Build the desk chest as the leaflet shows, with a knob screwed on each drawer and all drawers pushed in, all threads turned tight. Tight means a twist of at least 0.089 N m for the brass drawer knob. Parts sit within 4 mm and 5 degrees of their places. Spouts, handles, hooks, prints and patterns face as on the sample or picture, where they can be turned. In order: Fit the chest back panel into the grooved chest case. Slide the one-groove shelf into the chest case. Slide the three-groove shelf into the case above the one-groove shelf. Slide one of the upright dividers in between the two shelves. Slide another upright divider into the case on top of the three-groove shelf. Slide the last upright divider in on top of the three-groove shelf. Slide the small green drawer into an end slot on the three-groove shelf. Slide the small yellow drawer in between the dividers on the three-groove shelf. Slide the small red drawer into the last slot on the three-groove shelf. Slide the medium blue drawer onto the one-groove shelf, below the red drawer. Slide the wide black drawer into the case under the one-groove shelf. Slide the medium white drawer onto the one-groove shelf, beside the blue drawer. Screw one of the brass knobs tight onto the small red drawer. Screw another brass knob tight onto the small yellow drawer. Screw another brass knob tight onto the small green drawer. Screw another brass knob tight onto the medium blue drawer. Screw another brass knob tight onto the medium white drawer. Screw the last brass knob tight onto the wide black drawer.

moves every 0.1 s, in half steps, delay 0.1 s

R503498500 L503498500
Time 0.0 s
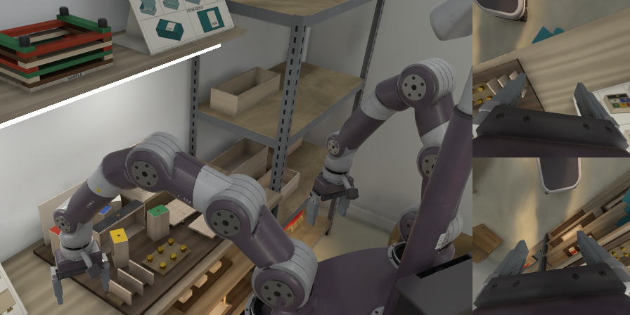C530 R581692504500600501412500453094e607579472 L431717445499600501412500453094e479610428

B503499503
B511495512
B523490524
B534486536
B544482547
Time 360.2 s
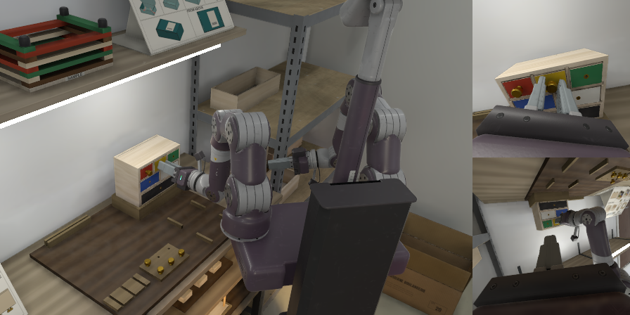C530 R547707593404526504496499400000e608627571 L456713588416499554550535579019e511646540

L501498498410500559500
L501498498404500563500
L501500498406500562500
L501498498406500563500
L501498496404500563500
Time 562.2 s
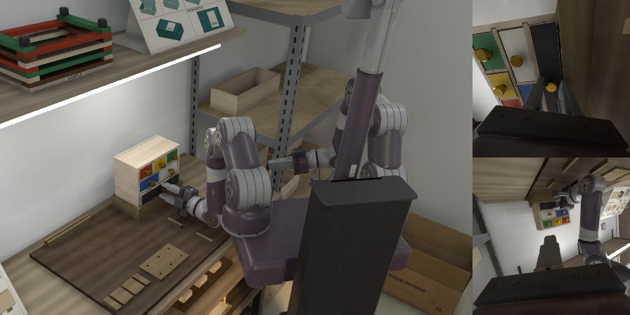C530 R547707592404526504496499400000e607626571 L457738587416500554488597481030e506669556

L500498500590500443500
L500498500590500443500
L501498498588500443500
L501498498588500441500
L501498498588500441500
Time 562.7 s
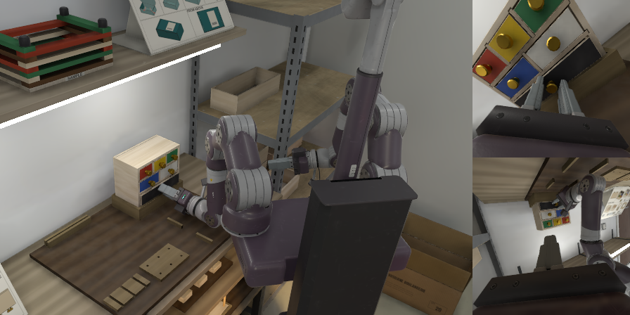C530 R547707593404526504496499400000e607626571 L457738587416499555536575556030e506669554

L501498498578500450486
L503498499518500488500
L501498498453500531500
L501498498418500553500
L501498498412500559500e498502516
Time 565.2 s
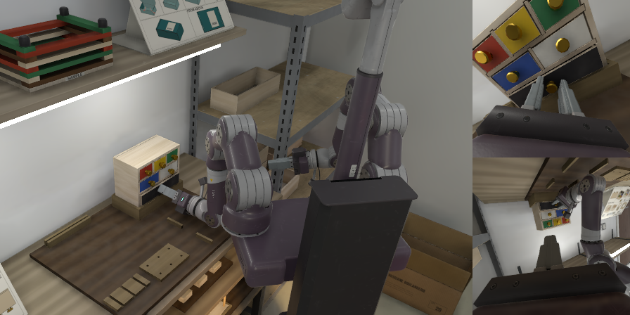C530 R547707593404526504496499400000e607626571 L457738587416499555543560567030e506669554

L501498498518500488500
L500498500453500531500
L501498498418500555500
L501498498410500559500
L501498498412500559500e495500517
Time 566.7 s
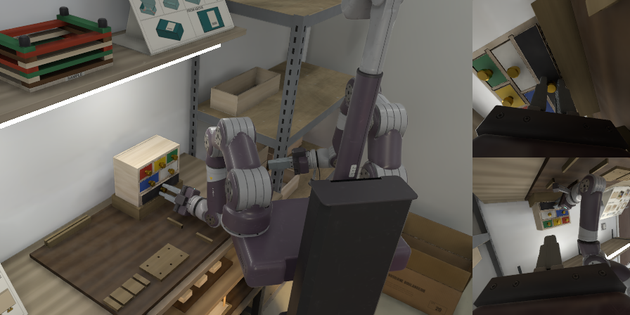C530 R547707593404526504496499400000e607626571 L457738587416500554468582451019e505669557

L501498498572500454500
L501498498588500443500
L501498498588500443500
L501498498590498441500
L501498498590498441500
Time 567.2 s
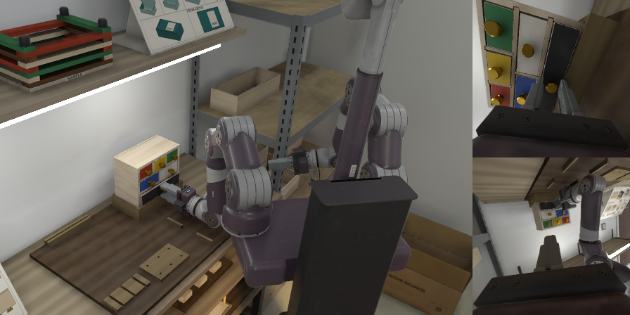C530 R547707593404526504496499400000e607626571 L457738587416500555508599513030e506669556

L500496500590500441500
L501498498588500443500
L501498498590500441500
L501498498578500450486
L501498498518500488500
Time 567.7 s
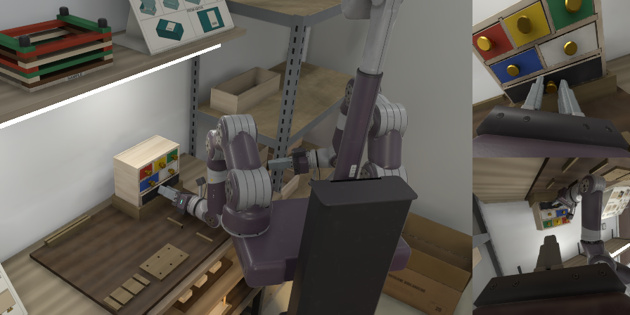C530 R547707593404526504496499400000e607626571 L457738587416499554548545575028e507669553

L501498498453500531500
L501498498418500553500
L501498498410500559500
L499498497410500559500
L500498496412500559500
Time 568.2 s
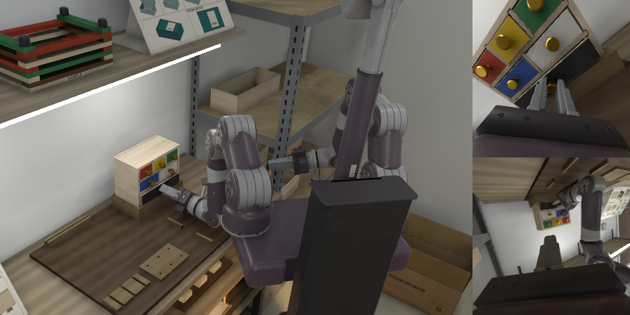C530 R547707593404526504496499400000e607626571 L457738587416500555528586543019e506669554

L500498496412500559500
L500498496412500559500
L500498496412500559500
L499498497418498555500
L499498497447498535500
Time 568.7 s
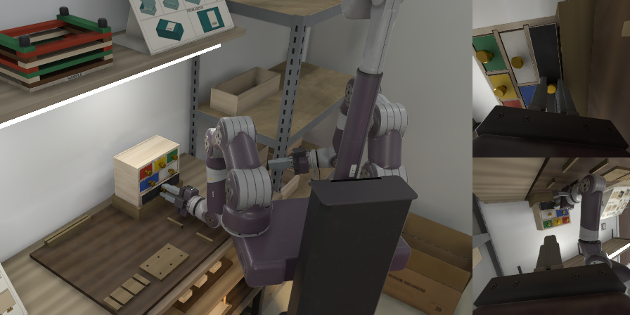C530 R547707593404526504496499400000e608626571 L457738587417499555477591466019e506669556

L500498496480498513500
L500496496
hold
L499498497506500496511
L499498497538500476500
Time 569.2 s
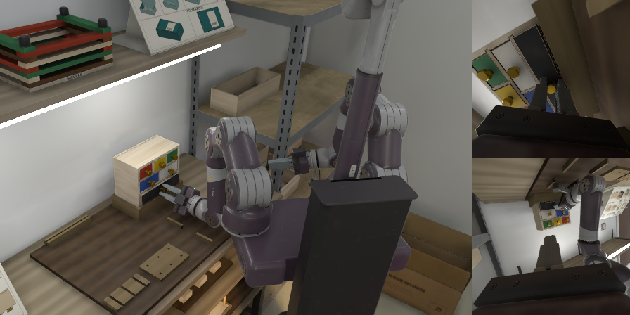C530 R547707593404526504496499400000e607626571 L457738587416500555468582452019e506669557

L501498498570498455500e502502501
L501498498585498444500
L503498499588500443500
L501496498590500443500
L501498498590500441500
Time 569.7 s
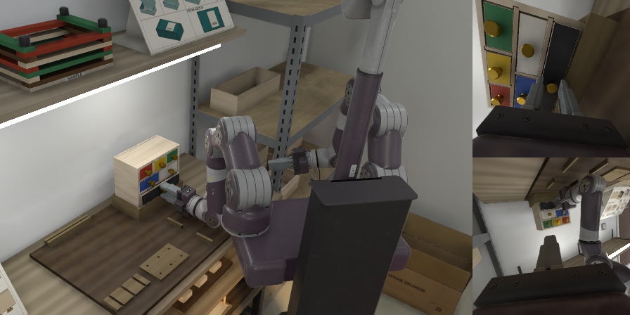C530 R547707593404526504496499400000e607626571 L457738587416500555508599513030e506669556

L501498498590498441500
L503498499590498441500
L503498499588500443500
L501498498577500449486
L500498496518500488500
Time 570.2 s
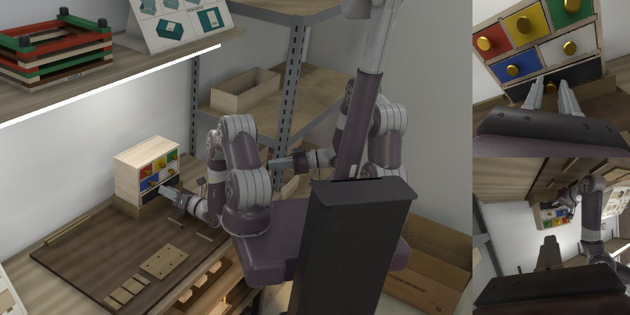C530 R547707593404526504496499400000e607626571 L457738587416500554548545575030e507669554

L501498498453500531500
L501498498418500555500
L501498498412500559500
L499498497412500559500
L499498497412500559500
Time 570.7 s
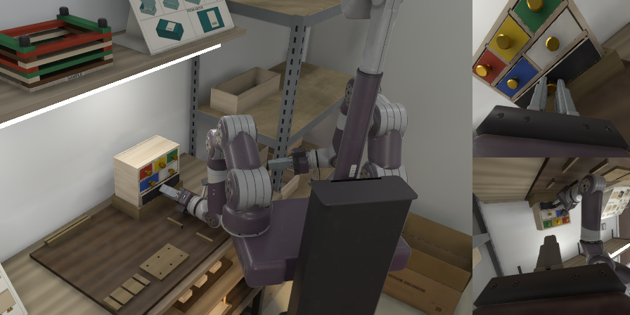C530 R547707593404526504496499400000e607626571 L457738587416499554528586543019e507669554

L499498497410500559500
L499498497410500559500
L499498497412500558500
L499498497418500555500
L499496497446500537500
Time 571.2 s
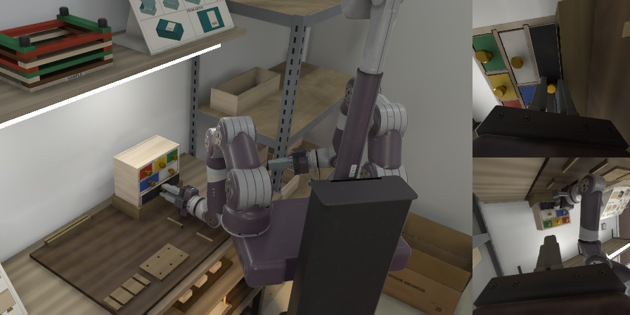C530 R547707593404526504496499400000e607626571 L457738587416500555478591466019e506669556

L500496496480500513500
hold
hold
L501498498500500500500
hold
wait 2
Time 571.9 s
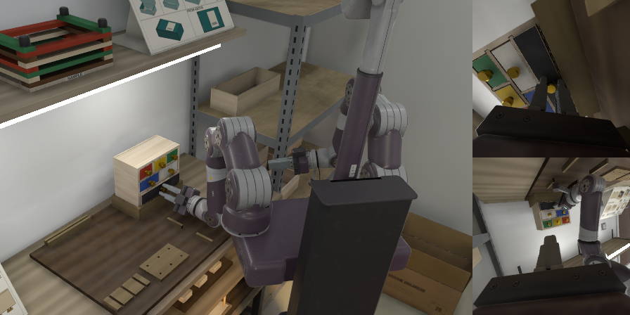C530 R547707593404526504496499400000e607626571 L457738587416500555468581451019e505669557

L501498498500500500500
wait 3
L501498498508500497511
L501498498538498476500
L501498498570498455500
L501496498587500444500
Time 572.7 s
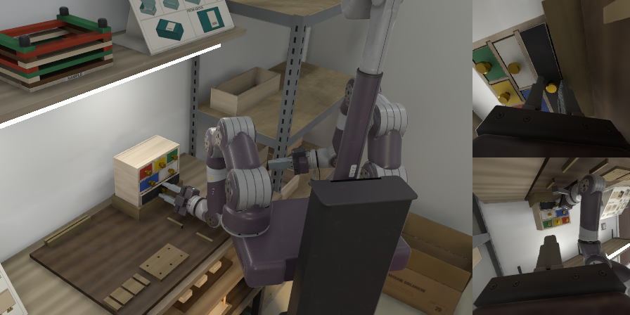C530 R547707593404526504496499400000e607626571 L457738587416500554478591466030e506669557

L499498497590500441500
L499498497590500441500
L501498498588500441500
L503498499590500441500
L503498499590500441500
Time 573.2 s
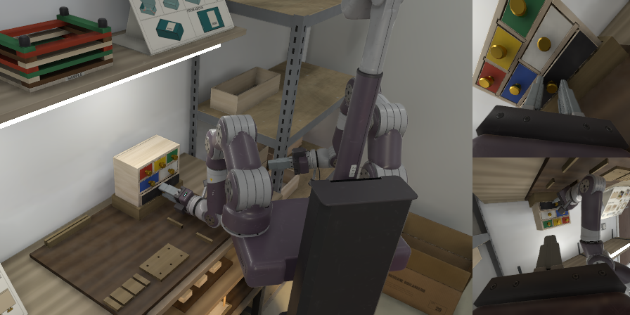C530 R547707593404526504496499400000e607626571 L457738587416500555528586543030e506669554

L501498498588500441500
L501498498577500449486
L501498498517498490500
L501498498452500533500
L501498498418500553500
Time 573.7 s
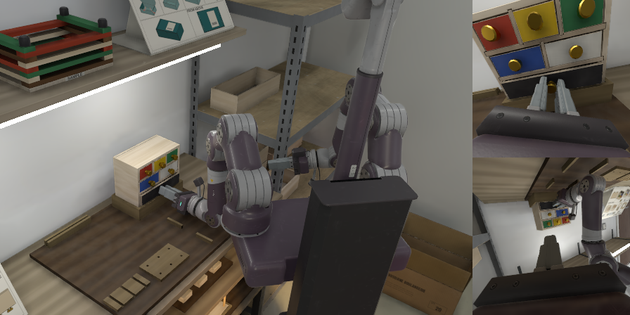C530 R547707593404526504496499400000e607626571 L457738587416500554548545575019e507669552

L501498498412500559500
L501498498410500559500
L501498498410500559500
L501498498412500559500
L499498497412500559500
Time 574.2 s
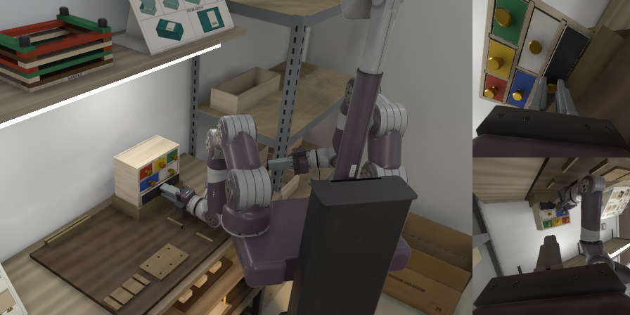C530 R547707593404526504496499400000e607626571 L457738587416500554508599513019e507669554

L499498497412500557500
L501498496418500553500
L501498496447500535500
L501498498479500515500
hold
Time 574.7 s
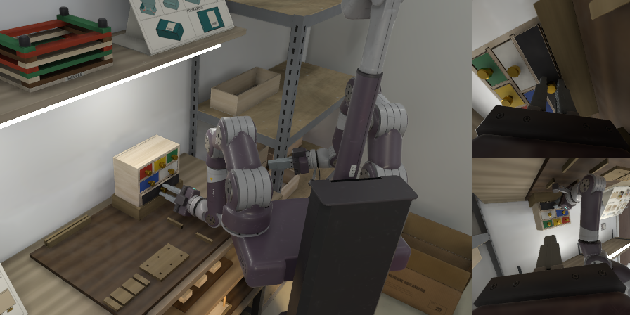C530 R547707593404526504496499400000e607626571 L457738587416500555469582452019e506669556

hold
L499496497536500476511
L499496497571500453500
L501498498588500443500
L503498499590500441500
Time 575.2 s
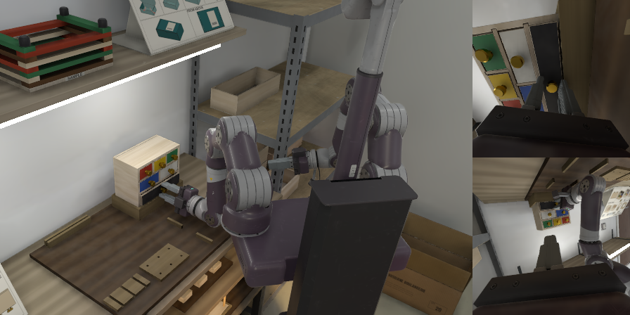C530 R547707593404526504496499400000e607626571 L457738587416500555487597481030e506669555

L503500499590500441500
L501498498590498441500
L501498498590498441500e501500498
L501498498590500441500
L501498498590500441500
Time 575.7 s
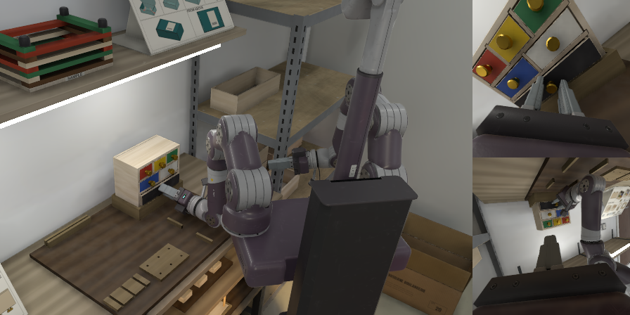C530 R547707593404526504496499400000e607626571 L457738587416500554536575556030e507669554

L499498497578500450486
L501498498518500488500
L501498498453500531500
L501498498418500553500
L501498498412500559500
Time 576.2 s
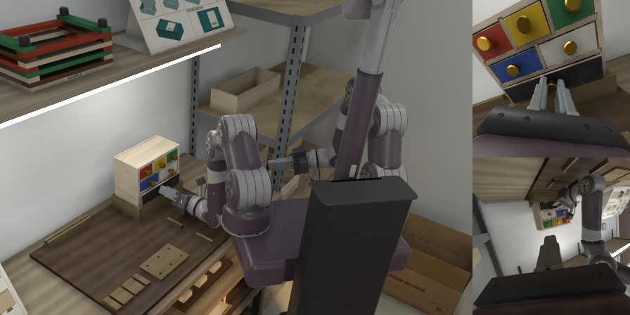C530 R547707593404526504496499400000e607626571 L457738587416499554543560567019e507669553

L501498498410500559500
L501498498410500559500
L501498498410500559500
L501498498412500559500
L501498498410500559500
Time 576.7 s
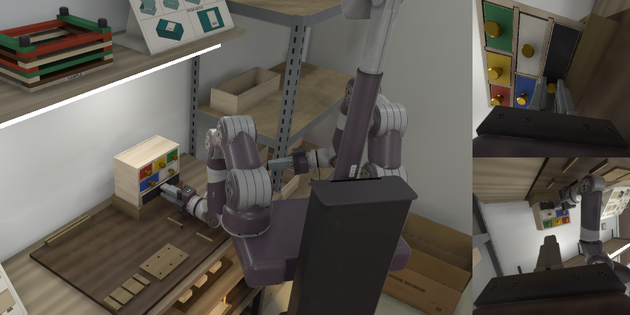C530 R547707593404526504496499400000e607626571 L457738587416499554498600497019e506669555

L501498498416500555500
L501498498447500535500
hold
hold
L501496498500500500500
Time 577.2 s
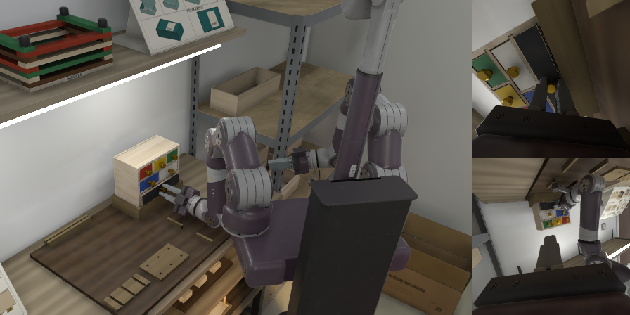C530 R547707593404526504496499400000e607626571 L457738587416499554468582452019e506669556

hold
L501498498506500496511
L501498498538500476500
L501498498569500457500
L501498498585500444500
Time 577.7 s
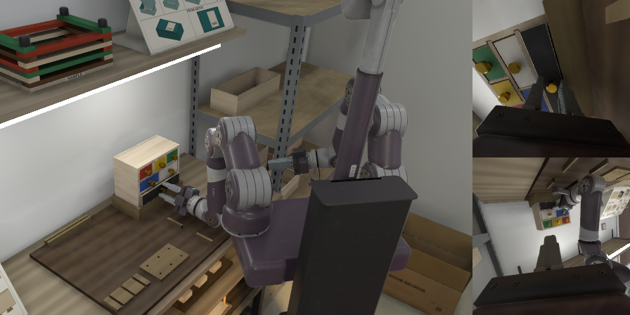C530 R547707593404526504496499400000e607626571 L457738587416500554478592467030e506669556

L501498498588500443500
L501498498590500441500
L501498498590500443500
L501498498588500441500
L501498498588500441500
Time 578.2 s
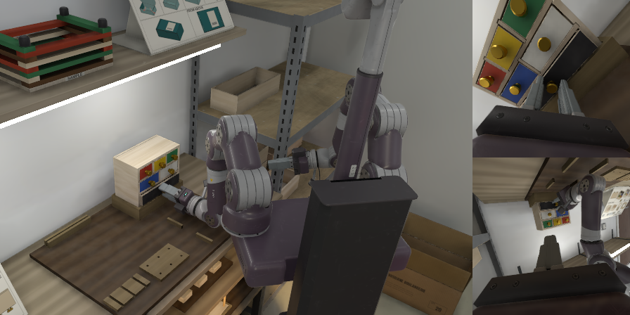C530 R547707593404526504496499400000e607626571 L457738587416499554527586543030e506669554

L501498498590500441500
L501498498578498450486
L501498498517500490500
L501498498453500531500e497500514
L501498498418500553500
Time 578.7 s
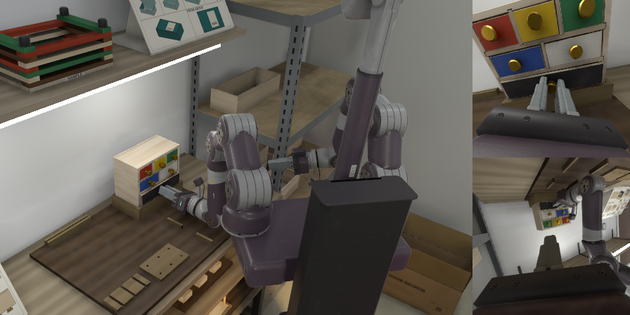C530 R547707593404526504496499400000e607626571 L457738587416499555549545575019e507669552

L501498498412500559500
L501498498410500559500
L501498498410500559500
L501498498412500559500
L501498498412502559500
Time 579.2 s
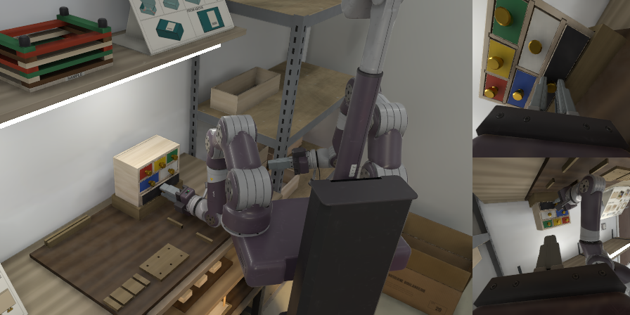C530 R547707593404526504496499400000e607626571 L457738587416500554508599513019e506669555

L501498498410500559500
L501498498416500555500
L501498496447500535500
L501496498480500513500
L501498498497500503500
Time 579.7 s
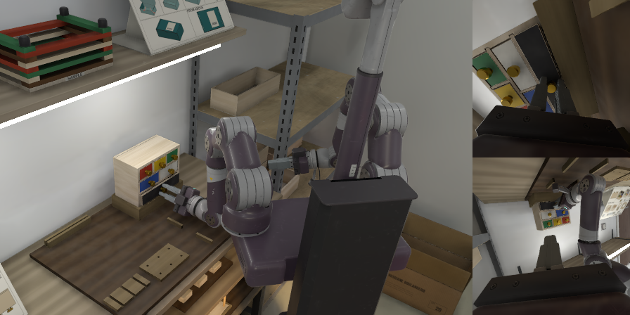C530 R547707593404526504496499400000e607626571 L457738587416500554469582452019e506669557

hold
hold
L501496498538500476511
L501496498572500454500
L501498498588500443500
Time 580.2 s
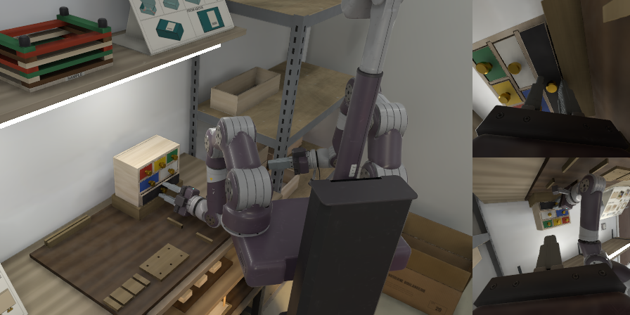C530 R547707593404526504496499400000e607626571 L457738587416499554478591466030e506669556

L501500498588500441500
L501498498588500441500
L501498498590500441500
L501498498590498441500
L500498500590498441500
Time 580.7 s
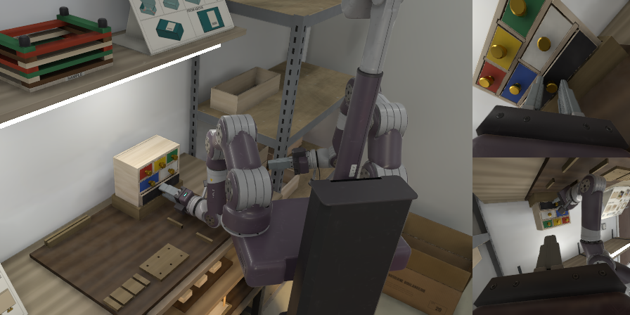C530 R547707593404526504496499400000e607626571 L457738587416499555528586543030e506669554

L501498498588500443500
L501498496577500449486
L501498498518500488500
L501498498455500532500
L501498498418500553500
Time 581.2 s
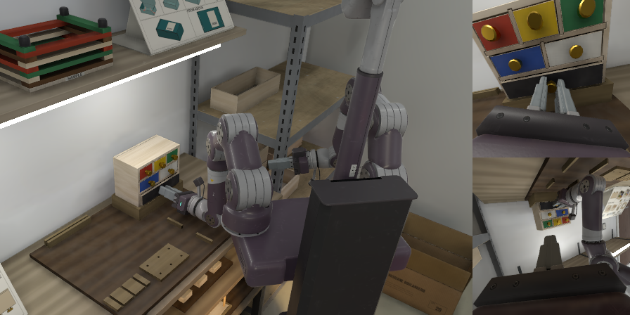C530 R547707593404526504496499400000e607626571 L457738587416500554549545575019e507669552

L501498498410500559500
L501498498412500559500
L501498498412502559500
L501498498410500559500
L501498498412500557500
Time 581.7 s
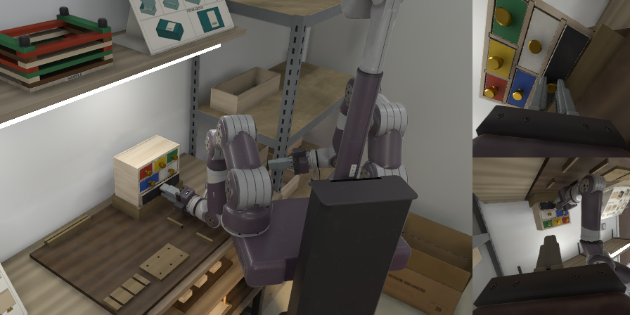C530 R547707593404526504496499400000e607626571 L457738587416500555508599513019e506669554

L501498498412500559500
L499498497416500555500
L501496498445500536500
L501496498
hold
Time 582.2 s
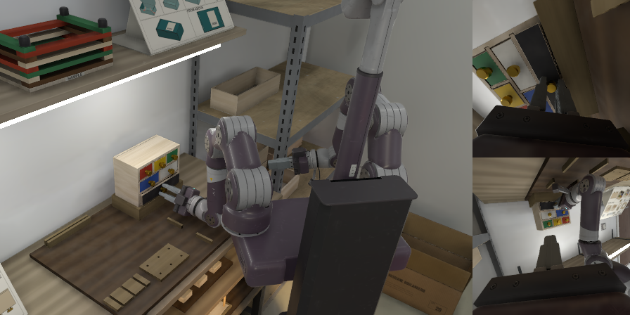C530 R547707593404526504496499400000e607626571 L457738587416500554469582452020e506669556

hold
L501498498
hold
L497498501
L492496503
L490496504
L491498505
L495498502
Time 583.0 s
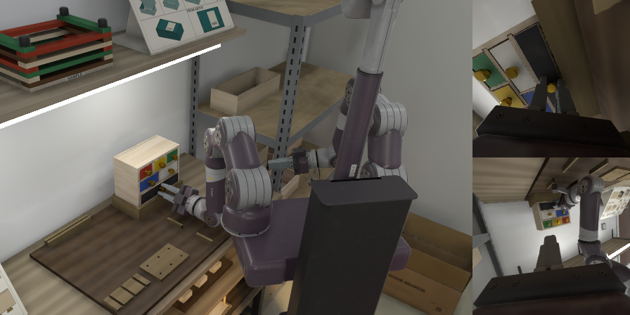C530 R547707593404526504496499400000e607626571 L456738588416500554469582452019e505669556

L498498499499500502511
hold
L500502496
hold
hold
